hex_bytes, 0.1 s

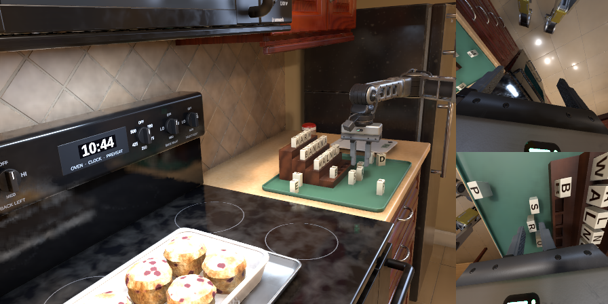R 387 406 1148, 0 100 0, -86 0 50, 29. L 547 193 785, 0 100 0, 25 0 -97, 110. Camera 470, -2 29 96, 100 6 0

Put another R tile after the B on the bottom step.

80180184A800800800BD4800800800800800800000
